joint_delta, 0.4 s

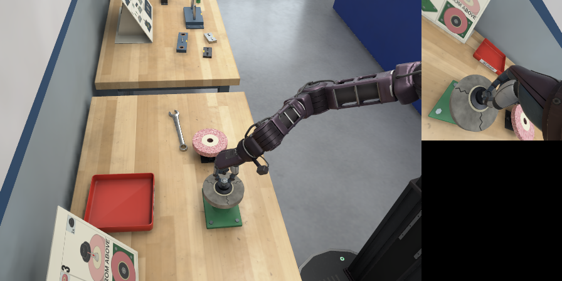R joints 44 42 -47 92 26 -79 59, 575 -254 142, 0 0 -100, 91 -40 0, 8, tips 12 25 105, 13 55 105, 6 37 63, -8 33 56, -18 33 50. Torso joints 827. Base. Camera 864 322 940, -27 -65 -71, -94 33 5

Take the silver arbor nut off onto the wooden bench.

R500500500499500501500492t503523491i504480492m500500497r500500498l501500498
